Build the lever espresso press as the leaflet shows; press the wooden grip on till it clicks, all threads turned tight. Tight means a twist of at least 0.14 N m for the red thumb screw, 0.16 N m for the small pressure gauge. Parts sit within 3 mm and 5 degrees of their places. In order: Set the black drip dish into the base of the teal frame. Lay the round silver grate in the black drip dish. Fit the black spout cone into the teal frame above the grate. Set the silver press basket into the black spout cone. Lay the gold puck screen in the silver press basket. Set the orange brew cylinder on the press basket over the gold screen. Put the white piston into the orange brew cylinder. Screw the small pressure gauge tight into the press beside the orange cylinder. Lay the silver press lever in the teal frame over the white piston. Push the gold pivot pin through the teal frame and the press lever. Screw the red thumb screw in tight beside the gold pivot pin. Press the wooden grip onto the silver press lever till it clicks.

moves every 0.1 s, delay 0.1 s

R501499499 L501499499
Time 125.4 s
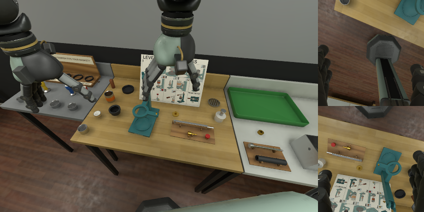C548 R510558317500600501401500487126t500425645i523574647m500574647r477574647e581481284 L433567312500600499599500513126t500576645i523426647m500426647r477426647e390489250

L495502496t500496500i500504500m500504500r500504500e499499495
L485508491t500493500i500507500m500507500r500507500e494500486
L471515484500501500500t500490500i500510500m500510500r500510500e488502476
L458521478499502499500t500494502i500502501m500502501r500502501e480508470
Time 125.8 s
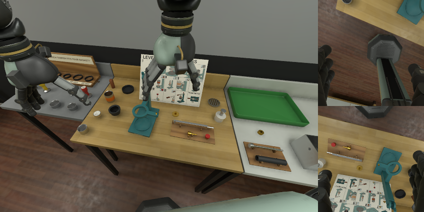C548 R510557317500600501401500487126t500425645i523574647m500574647r477574647e580480284 L428569310500600499599500513121t500571645i523432647m500432647r477432647e389489247

L450525474501504498500t500482503i500508502m500508502r500508502e474515462
L449528474504505497500t500501500i500502500m500502500r500502500e472520454
L454528477507505496500t500501498i500502499m500502499r500502499e475524452
L461526482510505496500t500503497i500500498m500500498r500500498e474532454
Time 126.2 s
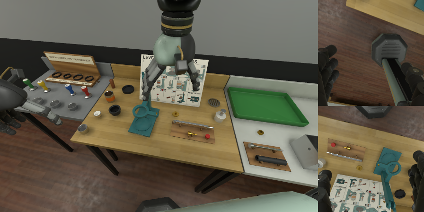C548 R510558317500600501401500487126t500425645i523574647m500574647r477574647e581481284 L408581300505600503600495507106t500562647i523438648m500438648r477438648e379495230

L470523488511504496500t500489501i500505501m500505501r500505501e474541461
R502500499 L477520494510504497500t500471501i500514502m500514502r500514502e479539469
L484518501511504497500t500499500i500501500m500501500r500501500e485536475
L489516507513504498500t500509498i500496499m500496499r500496499
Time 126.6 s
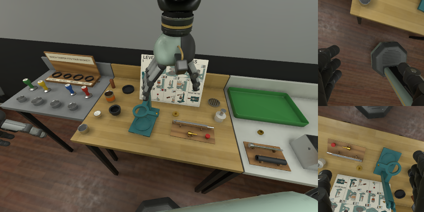C548 R510558318500600501401500487126t500425645i523574647m500574647r477574647e581481285 L396591297513598518599488498087t500550647i523445648m500445648r477445648e368512213

L495515518515504499500
L502514531519504499500
L510513543520504500500
L516508549519503501500
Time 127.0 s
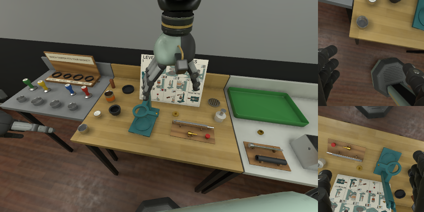C548 R511557318500600501401500487126t500425645i523574647m500574647r477574647e581481285 L394597308517590540598486489106t500563645i523439647m500439647r477439647e363526206

L518505547516502501500
L516502538512502501500
L513500529509501501500
L512500525508501502500e496557530
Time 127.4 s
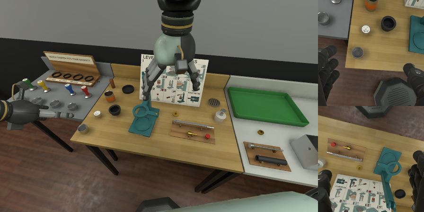C548 R510558318500600501401500487126t500425645i523574647m500574647r477574647e581480284 L401599326518580557598491482107t500563645i523439647m500439647r477439647e358542216

L513500527508501502500e502560536
L517500535509501502500e507557541
L522501544510501503500e511543546
L525501551511501503500e515535548
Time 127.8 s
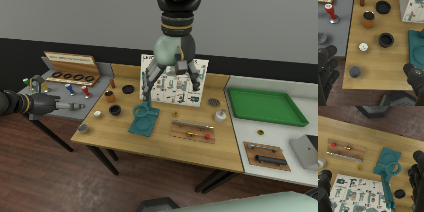C548 R511558317500600501401500487126t500425645i523574647m500574647r477574647e581481285 L406600341517572567598496480107t500563645i523439647m500439647r477439647e358566230

L524500549510501503500
L520500540508501503500
L516499532507501503500e510507524
L513500527506500502500e500486514
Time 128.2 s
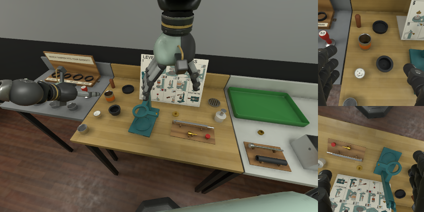C548 R510557317500600501401500487126t500425645i523574647m500574647r477574647e581480284 L415600361516564575597503478107t500563645i523439647m500439647r477439647e365579248

L511500523506500501500e496472510
L509500520505500501500e497471510
L509501520504500501500e498471512
L509501521504500501500e501472515
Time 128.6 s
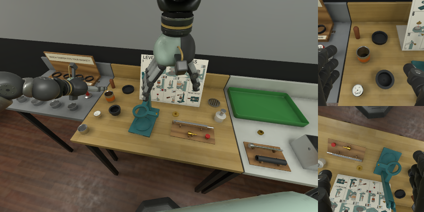C548 R510558317500600501401500487126t500425645i523574647m500574647r477574647e581481284 L420601372514559580597507478107t500563645i523439647m500439647r477439647e364570255

L510501523504501501500e504474518
L512502524505501501500e507475520
L515504528505500502500e512477527
L517506535506500503500e517477535
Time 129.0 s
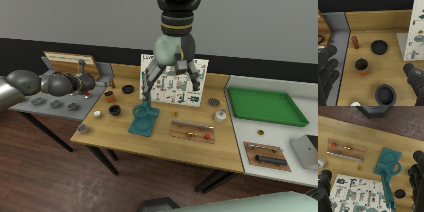C548 R510557317500600501401500487126t500425645i523574647m500574647r477574647e581481284 L425602383514554583597510477107t500563645i523439647m500439647r477439647e366558262

L520510543507501503500e526478540
L523513551508501503500e535482548
L524518553507501504500e542493550
L525524553506501504500e547505547
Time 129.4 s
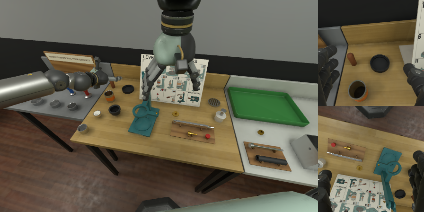C548 R510557317500600501401500487126t500425645i523574647m500574647r477574647e581480284 L433606403513546588596516477107t500563645i523439647m500439647r477439647e376549279

L524535548505501503500e553512547
L520542541503501503500e554522539
L516546532e550528531
L511547519e541531521
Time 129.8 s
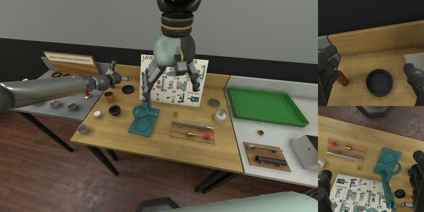C548 R510558317500600501401500487126t500425645i523574647m500574647r477574647e581480284 L441621424512541590595523477107t500563645i523439647m500439647r477439647e397553297

L507541509501500500500
L504533502
L501520499
L500508498
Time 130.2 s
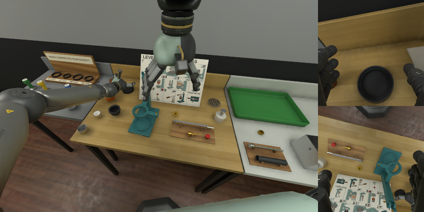C548 R510557317500600501401500487126t500425645i523574647m500574647r477574647e581480283 L444637428512540591595523477107t500563645i523439647m500439647r477439647e409563303

hold
hold
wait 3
L501498498
hold
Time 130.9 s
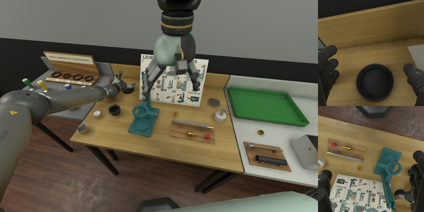C548 R510557317500600501401500487126t500425645i523574647m500574647r477574647e581480284 L444638428512540591595523477107t500563645i523439647m500439647r477439647e410565303

hold
hold
L500505502
L501513506
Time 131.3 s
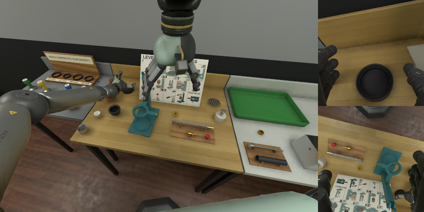C548 R510557317500600501401500487126t500425645i523574647m500574647r477574647e581480284 L444638428512540591595523477107t500563645i523439647m500439647r477439647e410565303

L502522507
L502527507499499501500t500497500i500501500m500501500r500501500
L502526504t500494500i500504500m500504500r500504500
L502522501
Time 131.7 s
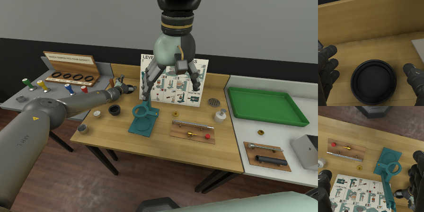C548 R510557317500600501401500487126t500425645i523574647m500574647r477574647e581480284 L444649432511542590595523477105t500562645i523439647m500439647r477439647e418574304

L500516498501500500500i500504500m500504500r500504500
L499510497t500500501i500499500m500499500r500499500
L500504498t500495501i500502500m500502500r500502500
Lt500500499
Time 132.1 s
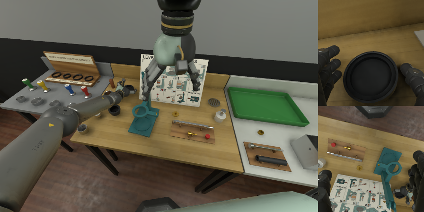C548 R510557317500600501401500487126t500425645i523574647m500574647r477574647e581480284 L444655432511541591595523478099t500559645i523442647m500442647r477442647e424582303

Lt500498500i500501500m500501500r500501500
L500499498t500493500i500504500m500504500r500504500
Lt500487501i500507501m500507501r500507501
Lt500484501i500509501m500509501r500509501
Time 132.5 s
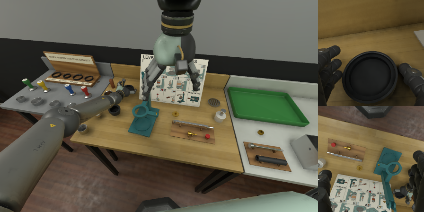C548 R510557317500600501401500487126t500425645i523574647m500574647r477574647e581480284 L444655432511541591595523478092t500554645i523445647m500445647r477445647e425583303

Lt500486500i500508500m500508500r500508500
Li500506500m500506500r500509500
Lt500490499i500505500m500505500r500512500
Lt500489499i500505500m500505500r500515500
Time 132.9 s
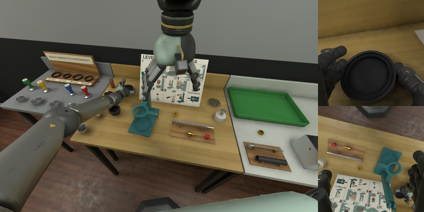C548 R510557317500600501401500487126t500425645i523574647m500574647r477574647e581480284 L444656432511541591595523478074t500546646i523454647m500454647r477446647e425583303

Lt500488498i500505499m500505499r500516499
Lt500487498i500505499m500505499r500518499
Lt500486498i500505499m500505499r500520499
Lt500485498i500506499m500506499r500522499
Lt500485498r500524499
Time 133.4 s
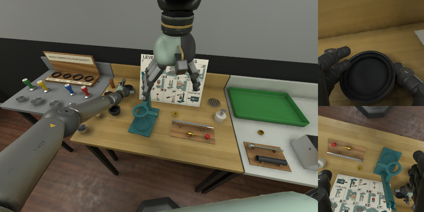C548 R510557317500600501401500487126t500425645i523574647m500574647r477574647e581480284 L444656432511541591595523478066t500544645i523460647m500460647r477445646e425583303

hold
hold
hold
L500489497500500499500
L500480497499499496500
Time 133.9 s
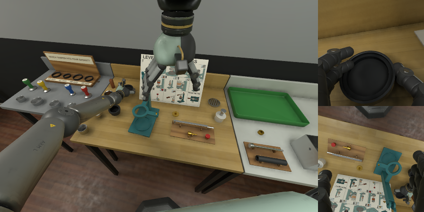C548 R510557317500600501401500487126t500425645i523574647m500574647r477574647e581480284 L444655432511541591595523478062t500544645i523464646m500464646r477445646e425583303

L499474497497497487500
L501473494494495477500
L501473492492493470500
L502475490491492468500
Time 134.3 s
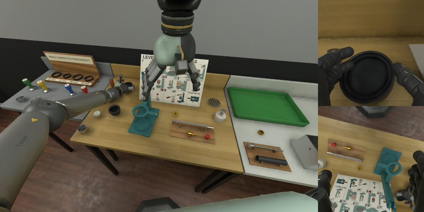C548 R510557317500600501401500487126t500425645i523574647m500574647r477574647e581480284 L445646431515543589598504482062t500544645i523464646m500464646r477445646e415574303

L503477487490492467500
L503479486489492467500
L502483485487491468500
L502485484486491469500
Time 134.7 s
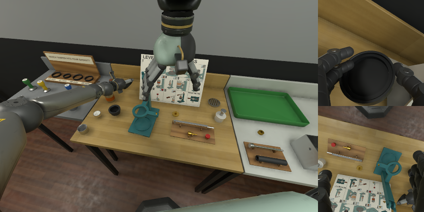C548 R510557317500600501401500487126t500425645i523574647m500574647r477574647e581480284 L446636426526546585589455497062t500544645i523464646m500464646r477445646e403570299

L501485483486490468500
L501487482485490469500
L500488482484490469500
L500489482483490470500
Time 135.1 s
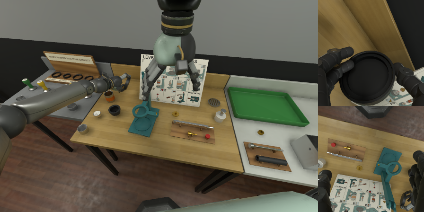C548 R510557317500600501401500487126t500425645i523574647m500574647r477574647e581480284 L446630419536549580558421522062t500544645i523464646m500464646r477445646e395570293

L500490481482490471500
L500491481481489471500
L500492481481489472500
L500493480480489472500
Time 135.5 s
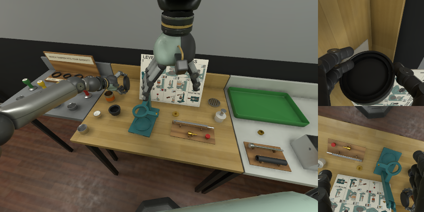C548 R510557317500600501401500487126t500425645i523574647m500574647r477574647e581480284 L446626412546551573515415550062t500544645i523464646m500464646r477445646e389572288

L499493480479489474500
L499494480478489475500
L500495480477489475500
L499497480476488475500
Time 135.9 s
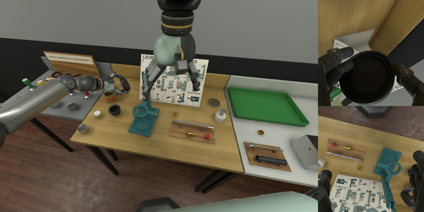C548 R510557317500600501401500487126t500425645i523574647m500574647r477574647e581480284 L446624403555552565473437573062t500544645i523464646m500464646r477445646e385575284

L500496479476488476500
L500498479476489477500
L500499479474489478500
L501500478473488478500
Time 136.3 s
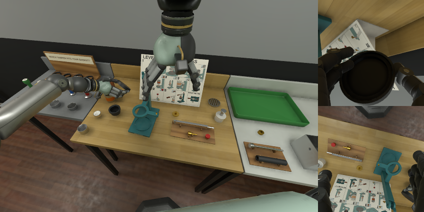C548 R510557317500600501401500487126t500425645i523574647m500574647r477574647e581480284 L445623395563553557444481581062t500544645i523464646m500464646r477445646e382577280

L502501478473488479500
L501502478473489480500
L501503478472489481500
L502504478471488482500e500504497
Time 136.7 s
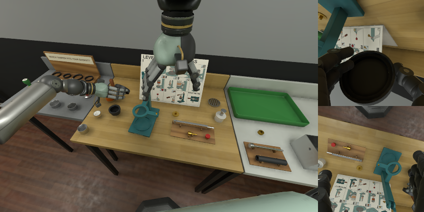C548 R510557317500600501401500487126t500425645i523574647m500574647r477574647e581480284 L446624385571553547433531567062t500544645i523464646m500464646r477445646e381581277

L504505478471489483500
L504506478470489483500
L505508478469489484500
L506509478470489486500
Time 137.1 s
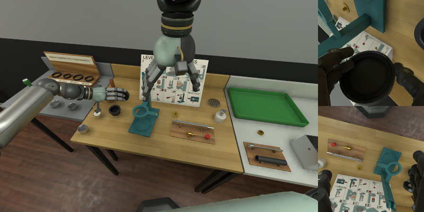C548 R510558317500600501401500487126t500425645i523574647m500574647r477574647e581481284 L447627376578551536438572532062t500544645i523464646m500464646r477445646e381584275

L507510478469490486500
L508512477468490487500
L509512478468490488500
L510514478468490489500
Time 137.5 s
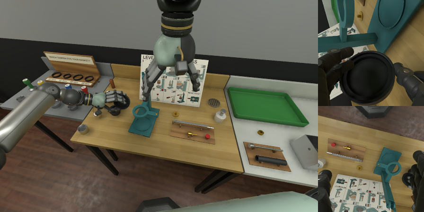C548 R510558317500600501401500487126t500425645i523574647m500574647r477574647e581481284 L449631366583549526454587484062t500544645i523464646m500464646r477445646e382589273

L511515479467491490500
L512515480467491491500e508507505
L515517481466491492500e506503506
L515516482466492493500e507500508
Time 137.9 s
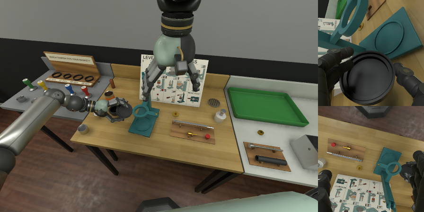C548 R510558317500600501401500487126t500425645i523574647m500574647r477574647e581481284 L453638358588545514472574438062t500544645i523464646m500464646r477445646e385593273

L516514486467492495500e509498511
L516513489470493496500e510498512
L513509493476495497500e511497512
L509504497484496499500e507496510
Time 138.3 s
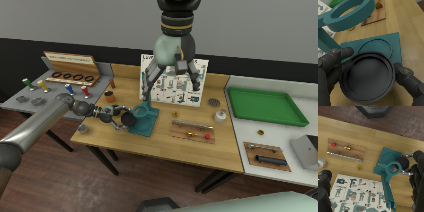C548 R510557317500600501401500487126t500425645i523574647m500574647r477574647e581480284 L460644351591542503486537408062t500544645i523464646m500464646r477445646e388593277

L506501498492498500500
hold
hold
hold
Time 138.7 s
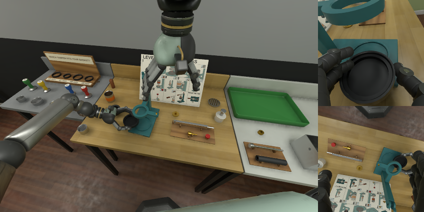C548 R510557317500600501401500487126t500425645i523574647m500574647r477574647e581480284 L462646351591541500490523403062t500544645i523464646m500464646r477445646e389592279

hold
hold
L501500499
hold
hold
L501499499
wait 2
L512501499
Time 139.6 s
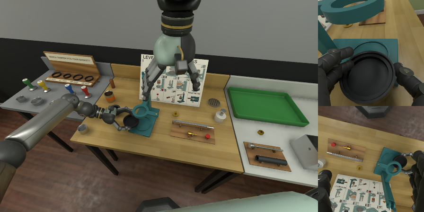C548 R510557317500600501401500487126t500425645i523574647m500574647r477574647e581480284 L462646351591541500490523403062t500544645i523464646m500464646r477445646e389592279

L522503499
L526503498
L523501499
L520500498
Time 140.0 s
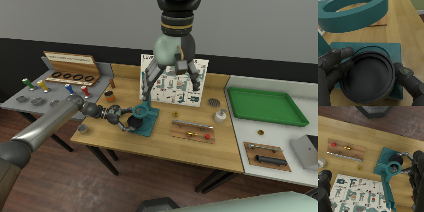C548 R510557317500600501401500487126t500425645i523574647m500574647r477574647e581480284 L469647351591541500490523403062t500544645i523464646m500464646r477445646e392595279

L518500498
L515501499
L511503499
L506505499
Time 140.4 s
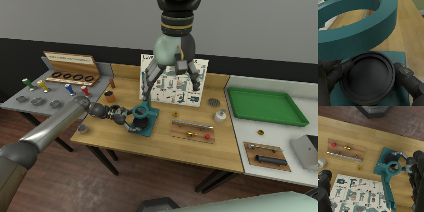C548 R510557317500600501401500487126t500425645i523574647m500574647r477574647e581480284 L477648351591541500490523403062t500544645i523464646m500464646r477445646e394597280

L502507499
L501504499
hold
hold
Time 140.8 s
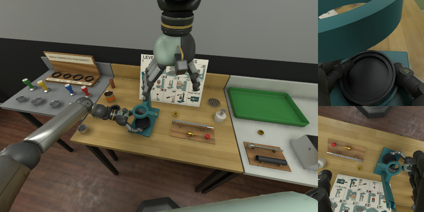C548 R510557317500600501401500487126t500425645i523574647m500574647r477574647e581480284 L478650351591541500490523403062t500544645i523464646m500464646r477445646e396598280

hold
L500501499501500500500t500489499r500519500
Lt500496500r500506501
Lt500501500r500499500
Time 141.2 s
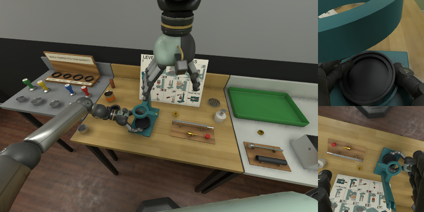C548 R510557317500600501401500487126t500425645i523574647m500574647r477574647e581480284 L478650351591541500490523403062t500544645i523464646m500464646r477445646e396598280

L499500498500500500500i500499500m500499500
L492498499t500501500i500498500m500498500
L483496499t500502500r500501500
L475494499t500503500i500496500m500496500r500498500
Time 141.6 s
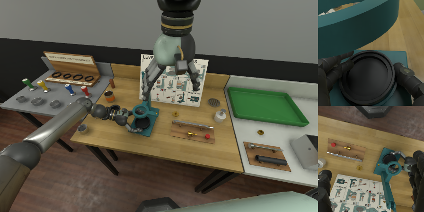C548 R510557317500600501401500487126t500425645i523574647m500574647r477574647e581480284 L477650351591541500490523403064t500545645i523464646m500464646r477442646e395598280

L472493498t500507500i500491500m500491500r500494500
L470492499t500509500i500484501m500484501r500492501
L471492499t500501500i500493501m500493501r500501501
L475492498t500501500i500495500m500495500r500501500
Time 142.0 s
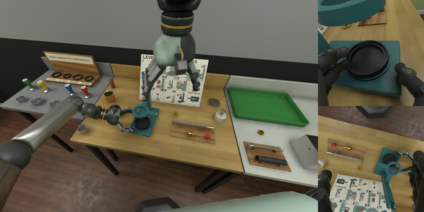C548 R510557317500600501401500487126t500425645i523574647m500574647r477574647e581480284 L465648351591541500490523403077t500551645i523455646m500455646r477438646e391594279

L479489498t500503500i500495500m500495500r500498500e491485500
L488478496499500500500t500508500i500492500m500492500r500492500e486483496
L498465493499500499500i500492500m500492500r500493500e484487492
L508455490r500498500e486492489
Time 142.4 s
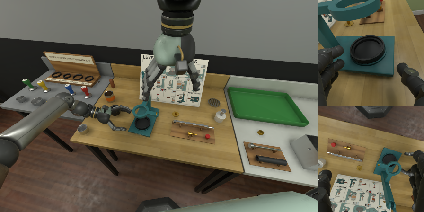C548 R510558317500600501401500487126t500425645i523574647m500574647r477574647e581480284 L456643350591541500490523403088t500554645i523447647m500447647r477435647e386588277

L514451489r500501500e488494490
L518452491r500503500
L517456494501500501500r500503500
L513466497r500503500
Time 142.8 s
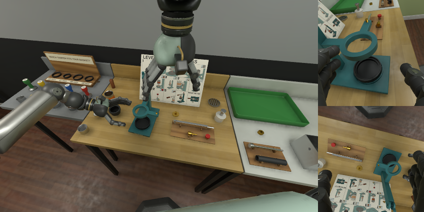C548 R510557317500600501401500487126t500425645i523574647m500574647r477574647e581480284 L461623347592540500490523403098t500558645i523443647m500443647r477433647e380585273

L509477498r500502500
L506488499r500502500
Lr500503500
Lr500503500
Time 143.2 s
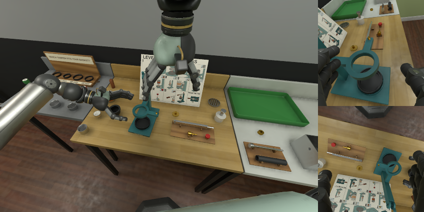C548 R510557317500600501401500487126t500425645i523574647m500574647r477574647e581480284 L465612346591541501490523403098t500559645i523443647m500443647r477437647e379584273

Lr500503500
Lr500503500
Lr500503500 B499493496
B497482488
B494469480
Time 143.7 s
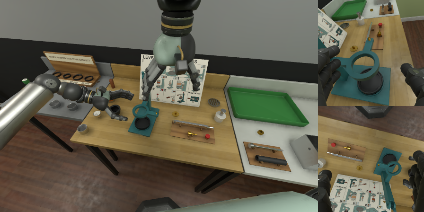C548 R511557317500600501401500487126t500425645i523574647m500574647r477574647e582480284 L465612346591541500490523403098t500559645i523443647m500443647r477441647e380584273

B492458473
B490447467
L504498498 B489441464
B487437461
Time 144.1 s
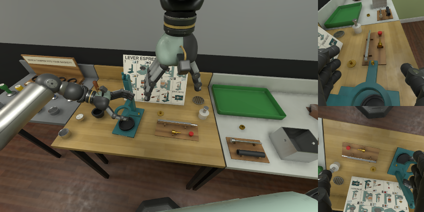C548 R512557317500600501401500487126t500425645i523574647m500574647r477574647e583481284 L466612346591541500490523403098t500559645i523443647m500443647r477442647e380584273

B487437460
B488440461
B489445464
B491453470
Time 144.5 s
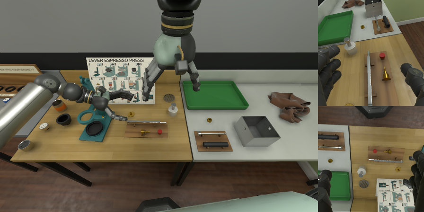C548 R510557317500600501401500487126t500425645i523574647m500574647r477574647e581480284 L464612346591541500490523403098t500559645i523443647m500443647r477442647e379584272

B493462475
B495474483
B497487491
hold
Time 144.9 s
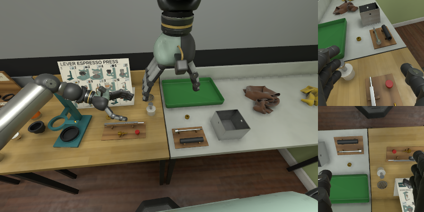C548 R510558317499600501401499487126t500425645i523574647m500574647r477574647e579480284 L464612346591541500490523403098t500559645i523443647m500443647r477442647e377584273

hold
hold
hold
hold
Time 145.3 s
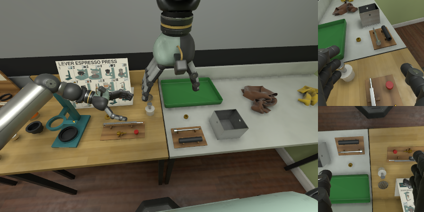C548 R510557317500600501401500487126t500425645i523574647m500574647r477574647e582480284 L465612346591541500490523403098t500559645i523443647m500443647r477442647e380584273

hold
hold
hold
L500499501
